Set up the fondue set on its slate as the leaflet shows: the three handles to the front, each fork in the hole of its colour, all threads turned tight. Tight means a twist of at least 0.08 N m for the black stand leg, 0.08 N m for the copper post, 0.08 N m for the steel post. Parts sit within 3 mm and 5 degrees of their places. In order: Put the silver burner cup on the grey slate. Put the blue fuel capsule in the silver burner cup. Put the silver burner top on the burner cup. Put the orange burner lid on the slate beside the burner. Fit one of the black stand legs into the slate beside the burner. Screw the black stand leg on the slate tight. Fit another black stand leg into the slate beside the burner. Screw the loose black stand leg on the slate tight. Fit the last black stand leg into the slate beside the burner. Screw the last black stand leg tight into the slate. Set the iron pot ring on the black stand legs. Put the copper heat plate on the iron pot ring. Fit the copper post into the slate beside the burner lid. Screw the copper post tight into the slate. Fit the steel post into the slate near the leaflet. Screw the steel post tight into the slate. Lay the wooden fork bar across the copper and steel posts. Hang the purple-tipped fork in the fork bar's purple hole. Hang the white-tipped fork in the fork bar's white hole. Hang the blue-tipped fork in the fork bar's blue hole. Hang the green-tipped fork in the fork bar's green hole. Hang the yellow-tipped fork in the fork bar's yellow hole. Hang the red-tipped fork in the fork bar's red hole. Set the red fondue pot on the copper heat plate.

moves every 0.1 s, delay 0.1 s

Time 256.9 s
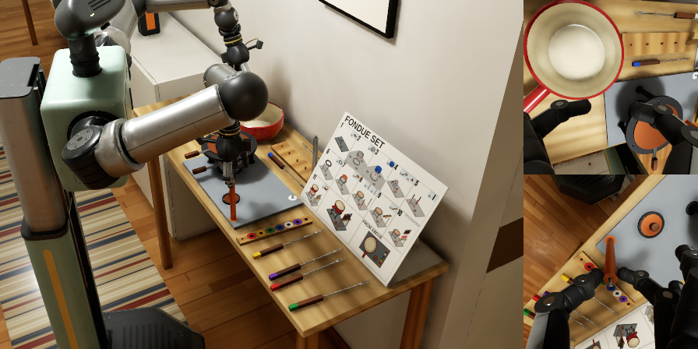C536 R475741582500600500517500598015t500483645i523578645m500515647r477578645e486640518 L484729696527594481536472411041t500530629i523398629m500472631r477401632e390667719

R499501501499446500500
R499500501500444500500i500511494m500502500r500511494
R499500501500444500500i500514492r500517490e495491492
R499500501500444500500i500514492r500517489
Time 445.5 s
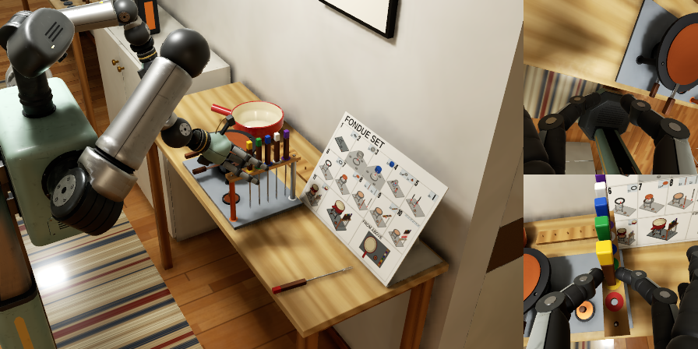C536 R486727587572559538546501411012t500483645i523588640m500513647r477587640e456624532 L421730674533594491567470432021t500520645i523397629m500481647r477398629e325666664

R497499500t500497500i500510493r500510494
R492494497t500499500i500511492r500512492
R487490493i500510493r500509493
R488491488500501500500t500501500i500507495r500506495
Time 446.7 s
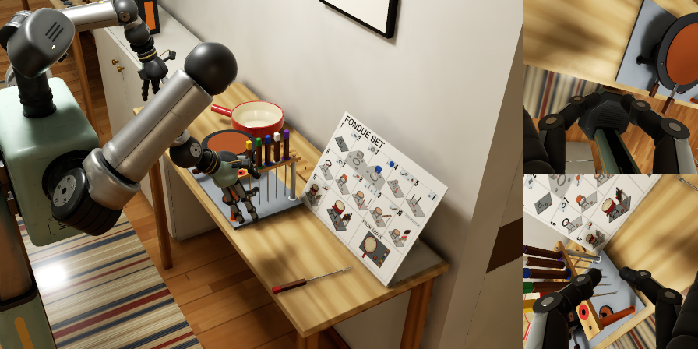C536 R493730560566566535484559421020t500480645i523601631m500518647r477603629e471621511 L421730674533594491567470432021t500520645i523397629m500481647r477398629e325666664

R514513468530535521500e542533424
R515514468529535521500e536541418
R515516469529536521500e527543416
R513518470528536520500e518548418
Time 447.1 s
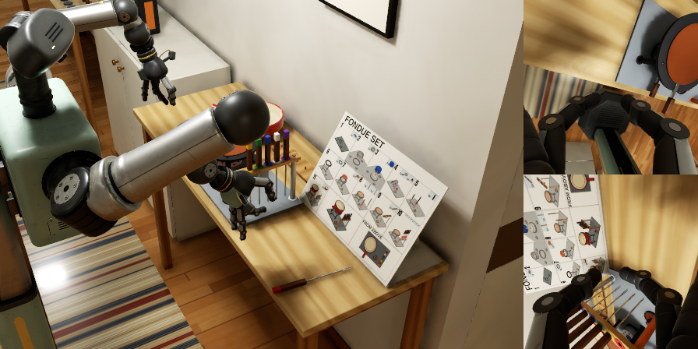C536 R500736545562572532432569475020t500480645i523601631m500518647r477603629e486632486 L421730674533594491567470432021t500520645i523397629m500481647r477398629e325666664

R512520471528538519500e511554416
R511522472527538519500e501553420
R511523474526538519500
R511527475527540519500
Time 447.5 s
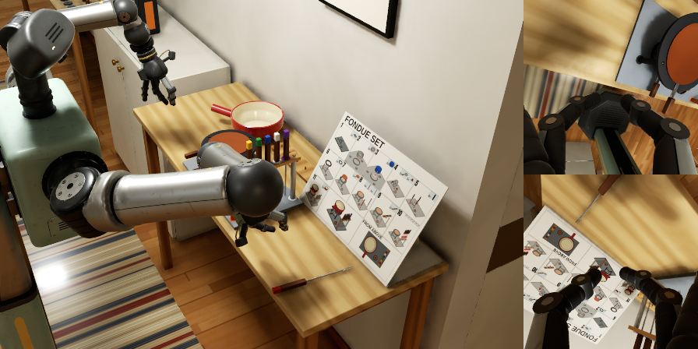C536 R505743534557576530419547535020t500480645i523601631m500518647r477603629e492651459 L421730674533594491567470432021t500520645i523397629m500481647r477398629e325666664

R510530477525539518500
R510534476520533515500e479542445
R510536476516526511500
R507532481509515506500
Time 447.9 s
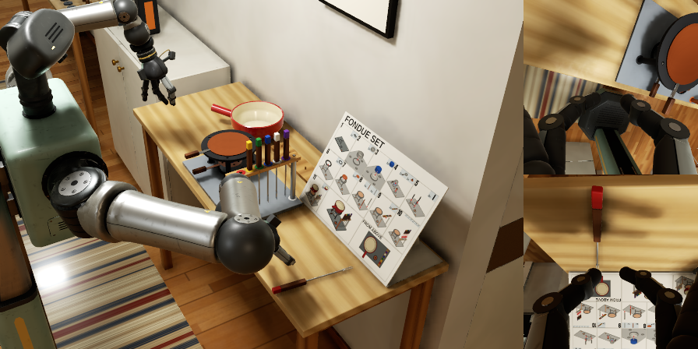C536 R511759521552581527451502587020t500480645i523601631m500518647r477603629e488666440 L421730674533594491567470432021t500520645i523397629m500481647r477398629e325666664

R503525491503506502500
R500513499
R498504502
hold
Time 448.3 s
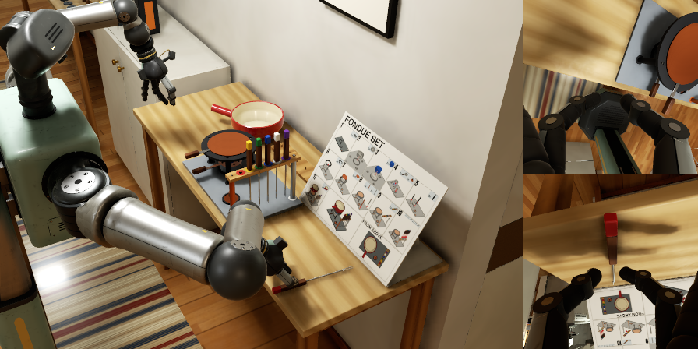C536 R514768517552582526460496592020t500480645i523601631m500518647r477603629e485674433 L421730674533594491567470432021t500520645i523397629m500481647r477398629e325666664

hold
R497509502
R495519504500500501500
R496522504e494517490
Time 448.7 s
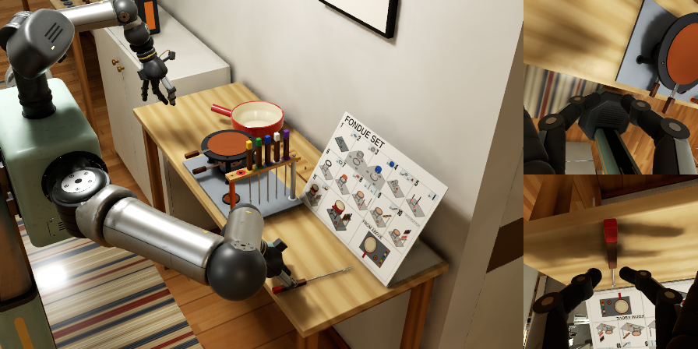C536 R513771517551582526460496592020t500480645i523601631m500518647r477603629e485675433 L421730674533594491567470432021t500520645i523397629m500481647r477398629e325666664

R497518502
R498510500
hold
hold
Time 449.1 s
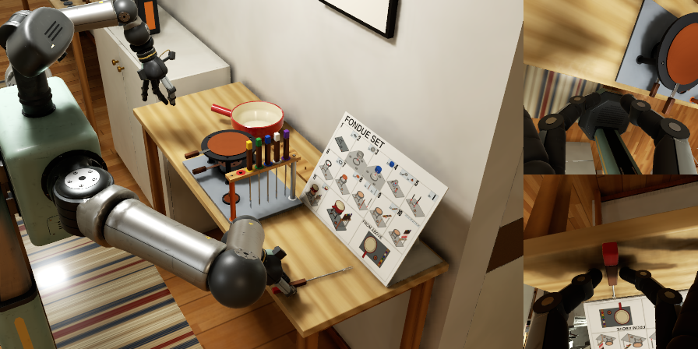C536 R513776518551582526460496592019t500481645i523601631m500518647r477603629e485680434 L421730674533594491567470432021t500520645i523397629m500481647r477398629e325666664

Rt500499500
Rt500502500m500498500
Rt500505500m500495500
Rm500495500
Rm500494500
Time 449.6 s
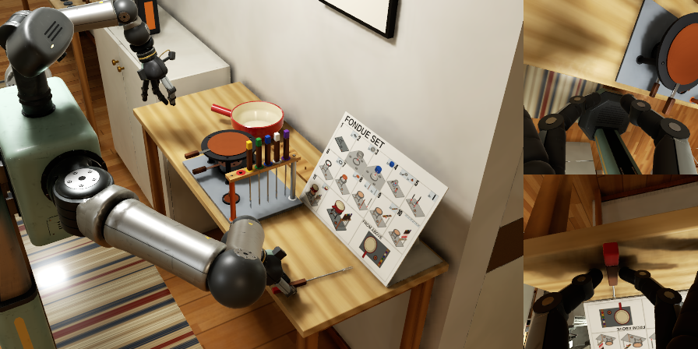C536 R513776518551582526460496592017t500482645i523601631m500516647r477603629e485680434 L421730674533594491567470432021t500520645i523397629m500481647r477398629e325666664

Rt500505500m500494500
Rt500505500m500494500
Rt500502499m500497498
R497503503t500505497i500500499m500493496r500499501
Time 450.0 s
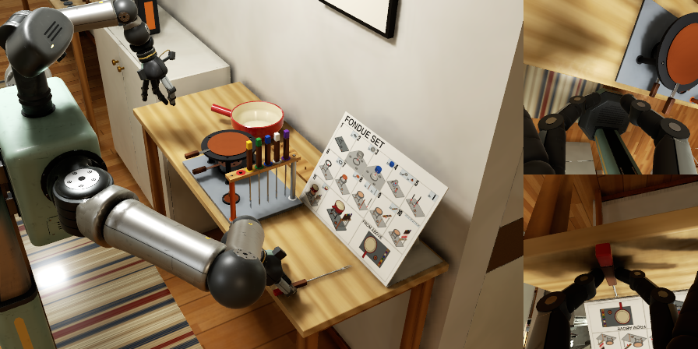C536 R513776517552582526460496592010t500484646i523601631m500512648r477603629e485680433 L421730674533594491567470432021t500520645i523397629m500481647r477398629e325666664

Rt500508496i500497503m500488494r500495504
Rt500510496i500493505r500492506
R497501502t500509497i500493505
R497497502i500494505r500494505
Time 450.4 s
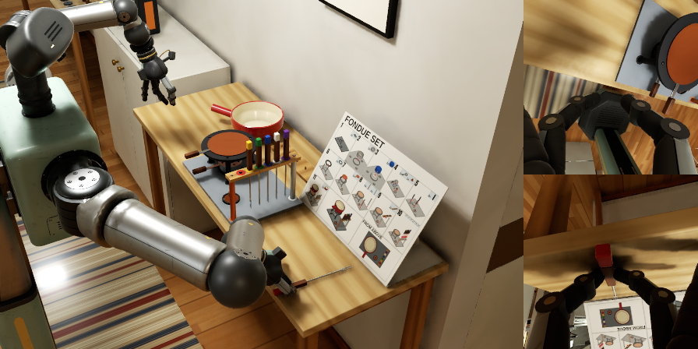C536 R513776518552582526460496592009t500484645i523598633m500510646r477600632e485680434 L421730674533594491567470432021t500520645i523397629m500481647r477398629e325666664

R497491503i500493504r500493504
R498482503t500507498i500493504m500490496r500493504
R497474504t500504499i500494504m500494498r500493504
R494462508i500495503m500496498r500494504
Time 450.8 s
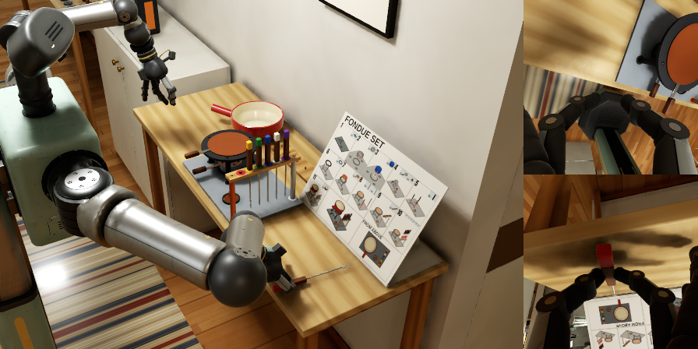C536 R513772518551582526460496591008t500485645i523588640m500510646r477589639e485678433 L421730674533594491567470432021t500520645i523397629m500481647r477398629e325666664

R493450513i500498501r500497502e499479500
R492441515i500500499m500494498r500499500e500472503
R491436516t500505498i500501499m500492497e499468504
R491435516t500506498i500499500m500491497r500499501e497468503
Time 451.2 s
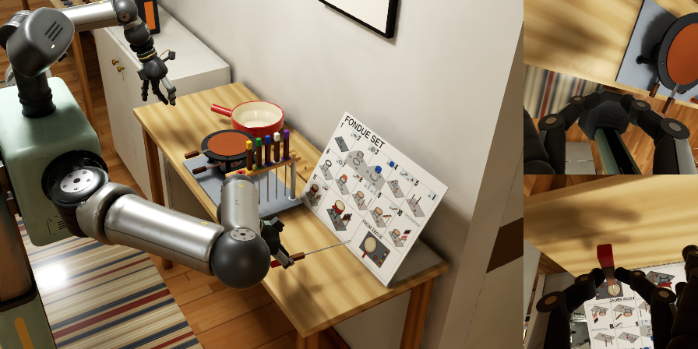C536 R511752522551582527460495591009t500484645i523584642m500511646r477585642e487669437 L421730674533594491567470432021t500520645i523397629m500481647r477398629e325666664

R491435516500500500500i500496502m500490496r500496502e493467500
R491434516t500507497i500495503m500489495r500495503e488460498
R491435516t500508497i500495503m500487495r500495503e482452497
R491435516r500496502e474446496
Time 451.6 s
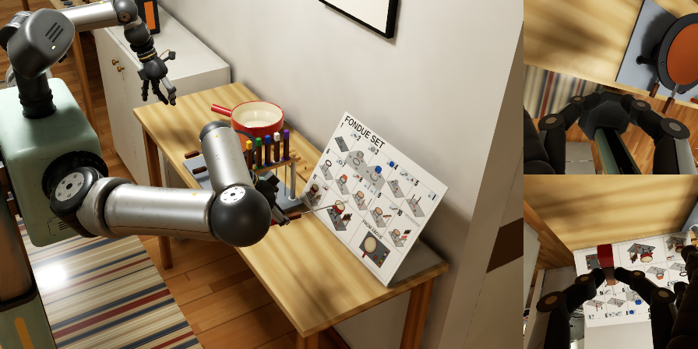C536 R508724527551582527460495591009t500485645i523582643m500511646r477582643e486650443 L421730674533594491567470432021t500520645i523397629m500481647r477398629e325666664

R490434517i500497501m500488495e466445495
R488437521t500505498m500492497e467454498
R486440525498497499500t500503499i500502499m500495498r500502499e475467504
R485452529491485494500i500506497r500505497e483477510
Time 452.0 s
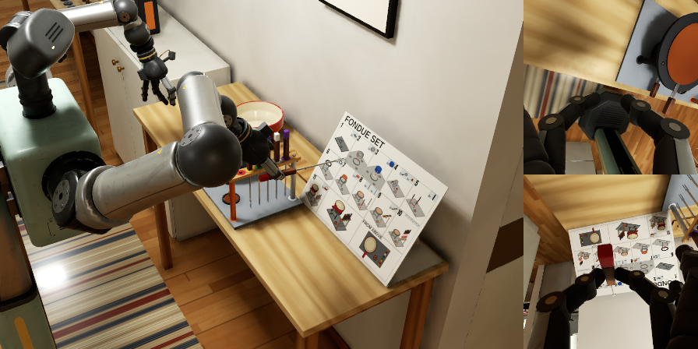C536 R504696535551582527460496591008t500485645i523578645m500511646r477578645e473624448 L421730674533594491567470432021t500520645i523397629m500481647r477398629e325666664

R484463532483471487500i500507497r500507496e486480513
R485476530476463482500t500504499i500506497m500494498r500506497e489485512
R485484526473459480500t500505498i500503499m500492497e491489509
R485490525471458479500t500506498i500499500m500491496r500499501e492491508
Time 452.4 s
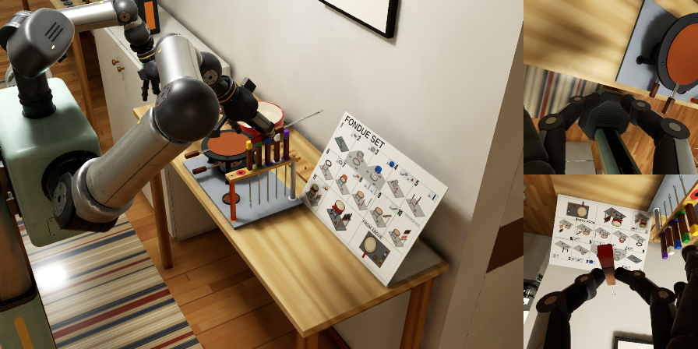C536 R498679547554579528431523569009t500484645i523584642m500511647r477584642e466611459 L421730674533594491567470432021t500520645i523397629m500481647r477398629e325666664

R485492525471458479500t500507498i500496502m500490496r500496502e492491509
R485496526470459478500t500507497m500489495r500494503e492492511
R486498527470461478500t500508497i500495502m500487495e492493513
R485500527468461478500i500496502r500496502e491493515
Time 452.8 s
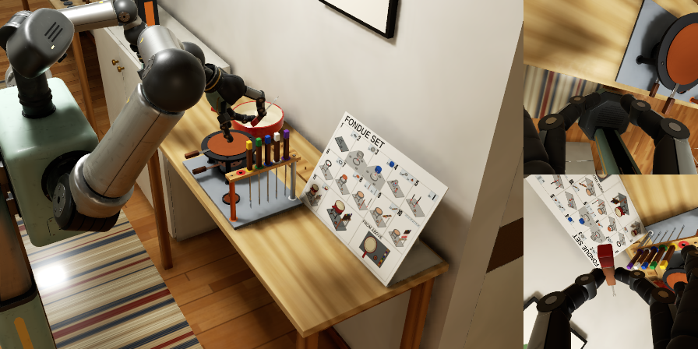C536 R493676558561573530423564499008t500485645i523583643m500511646r477582643e460604470 L421730674533594491567470432021t500520645i523397629m500481647r477398629e325666664

R485500527467462477500e490493515
R485501526466462477500i500498501r500498501e492495517
R485502526466463477500e495497517
R485503527465464476500e492497519
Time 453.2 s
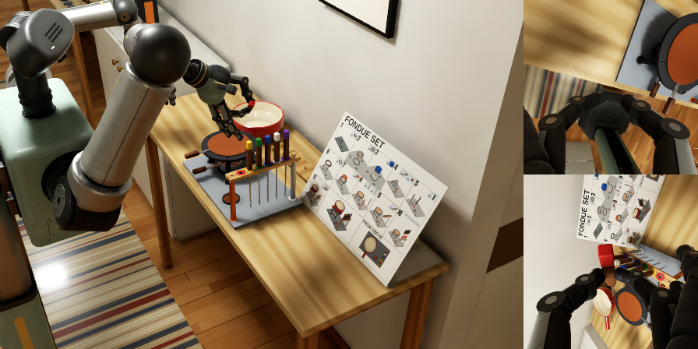C536 R487675569566567533467566432008t500485645i523579645m500511647r477579645e453600483 L421730674533594491567470432021t500520645i523397629m500481647r477398629e325666664

R485505527465466476500e488497519
R484509527465468477500e486498522
R485515526469471479500e488500523
R491522516480481486500
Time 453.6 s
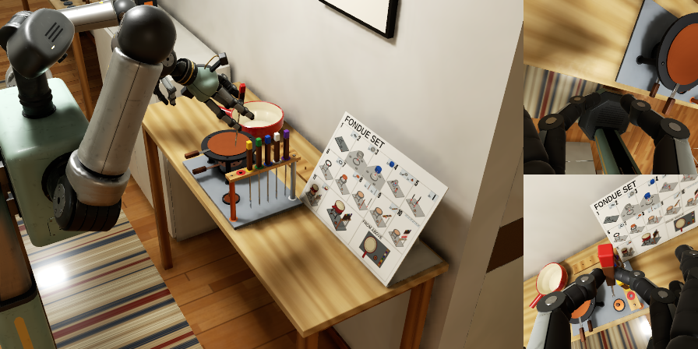C536 R481678581571561535528521406008t500485645i523578645m500511647r477578645e445598498 L421730674533594491567470432021t500520645i523397629m500481647r477398629e325666664

R496526505490491493500
R499518500496497498500t500506498m500489496r500499500
R499507500499499499500t500504499i500501500m500493497r500501500
Rt500503499i500504498m500495498r500504498
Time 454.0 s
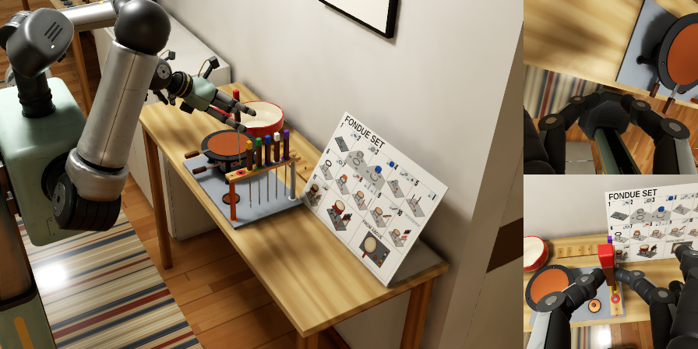C536 R479686585573558536546498411008t500485645i523578645m500511647r477578645e442600508 L421730674533594491567470432021t500520645i523397629m500481647r477398629e325666664

Ri500507497r500507497
Ri500507496r500507496
Ri500506497r500506497
R500501500
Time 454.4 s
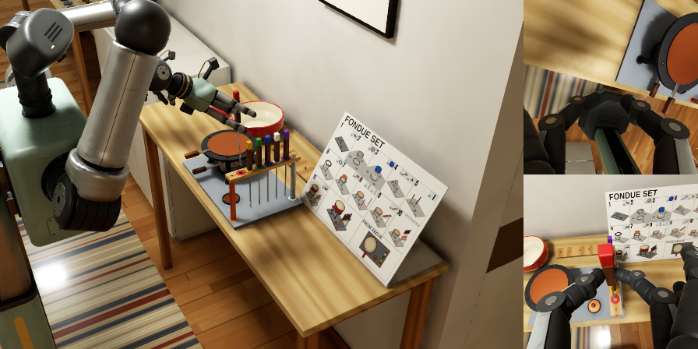C536 R479687585573558536546498411009t500485645i523584642m500511647r477584642e442600508 L421730674533594491567470432021t500520645i523397629m500481647r477398629e325666664

R500504500500500501500
R499506500500501501500
R499506500
R499505501
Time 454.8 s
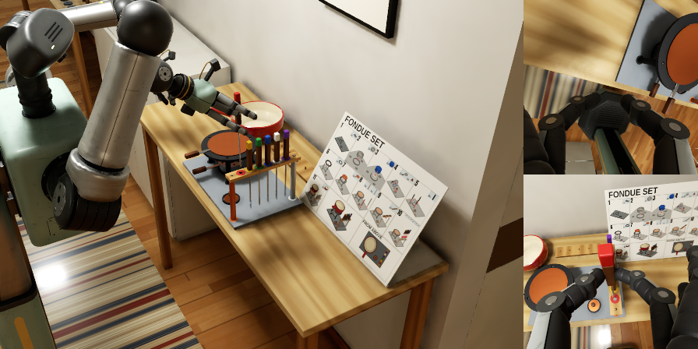C536 R479688584573558536546498411009t500485645i523587640m500511647r477587640e443600508 L421730674533594491567470432021t500520645i523397629m500481647r477398629e325666664

R500505500500500501500
R500506500
R500506500
R499506501
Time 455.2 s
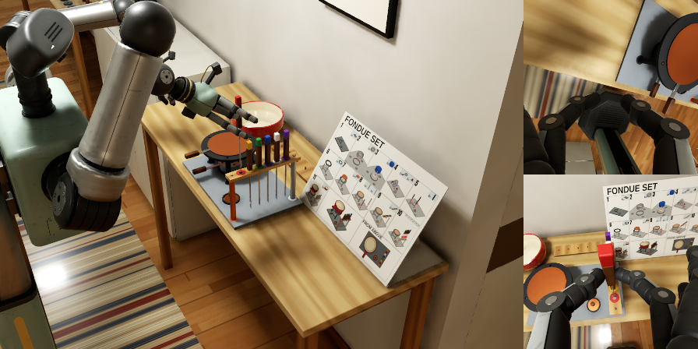C536 R480690584572559536545499411009t500485645i523587640m500511647r477587640e444601509 L421730674533594491567470432021t500520645i523397629m500481647r477398629e325666664

R498506501
R498506501
R498506501500501500500
R499504500
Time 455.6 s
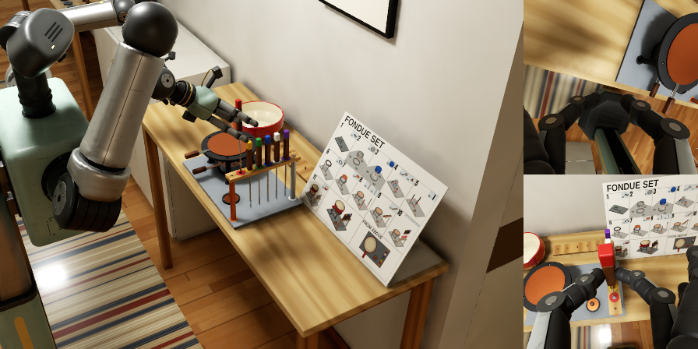C536 R480693584572559536545499411009t500485645i523587640m500511647r477587640e445602510 L421730674533594491567470432021t500520645i523397629m500481647r477398629e325666664

hold
hold
R498500501
hold
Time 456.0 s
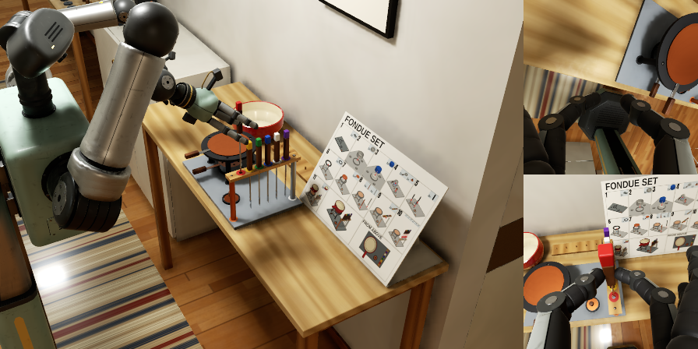C536 R480694584572559535545499410009t500485645i523587640m500511647r477587640e445602511 L421730674533594491567470432021t500520645i523397629m500481647r477398629e325666664

R498505502
R498512502499499500500
R498518501
R498521501
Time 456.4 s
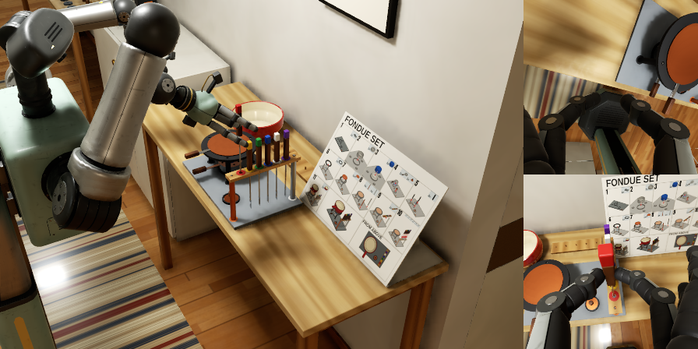C536 R480697584572560535545498411009t500485645i523587640m500511647r477587640e445603513 L421730674533594491567470432021t500520645i523397629m500481647r477398629e325666664

R498526501e507508509
R498533501e508512514
R498538501e510516518
R498539501
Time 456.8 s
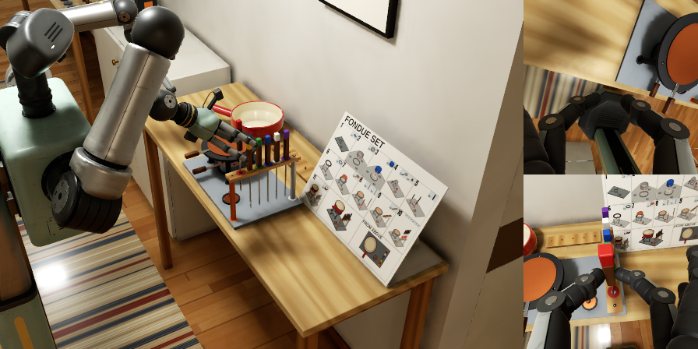C536 R480707584572560535545498411009t500485645i523587640m500511647r477587640e446608521 L421730674533594491567470432021t500520645i523397629m500481647r477398629e325666664

R498537500
R498533500
R498522500e515515507
Re514507497
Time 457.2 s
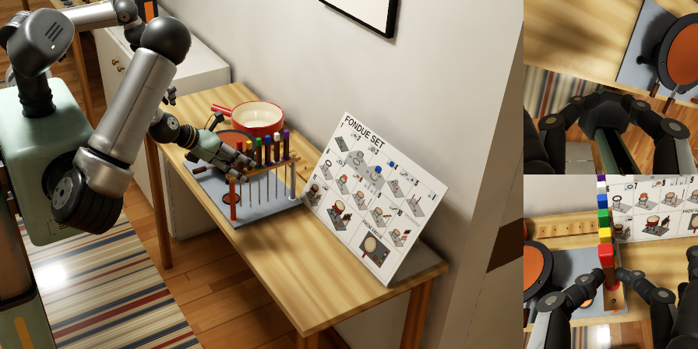C536 R479724584572560535545498411009t500485645i523587640m500511647r477587640e447617532 L421730674533594491567470432021t500520645i523397629m500481647r477398629e325666664

hold
hold
hold
R499501502501500499500
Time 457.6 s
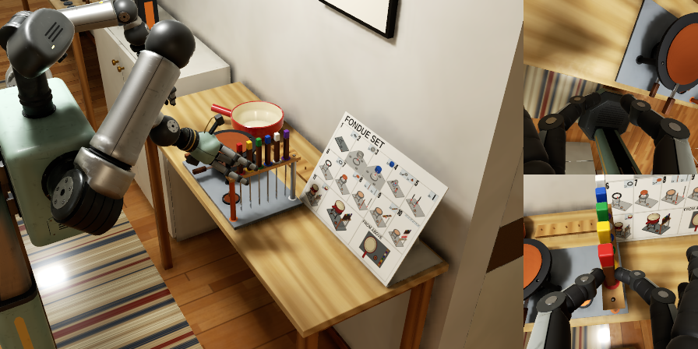C536 R479725584572560535545498411009t500485645i523587640m500511647r477587640e449620534 L421730674533594491567470432021t500520645i523397629m500481647r477398629e325666664

R499503502
R499505501
hold
hold
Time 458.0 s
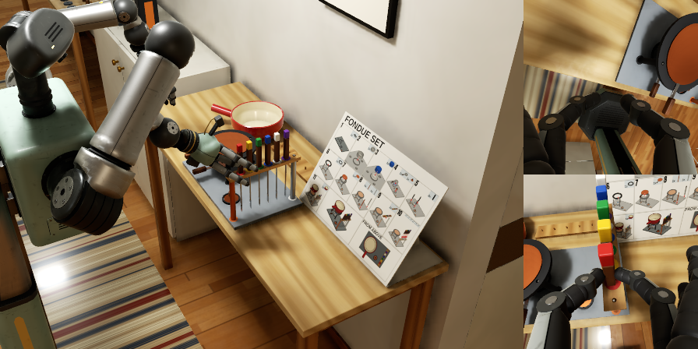C536 R479726584572559536545499411009t500485645i523587640m500511647r477587640e449621535 L421730674533594491567470432021t500520645i523397629m500481647r477398629e325666664

R499502500t500503499
Rt500501500m500498500
R498503501t500499500m500501500
R498502501
Rt500499500m500501500
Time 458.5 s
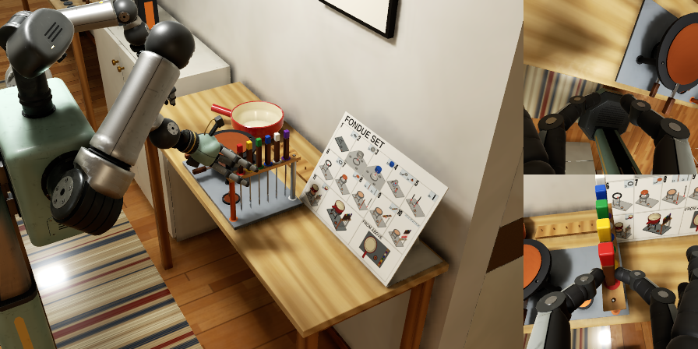C536 R479727584572559536545499411010t500484645i523587640m500512647r477587640e449621535 L421730674533594491567470432021t500520645i523397629m500481647r477398629e325666664

Rt500499500m500501500
Rt500497500m500503500
R497500500t500495500i500505497m500506500r500505497
R492495498t500496500i500510493r500510493e509497490
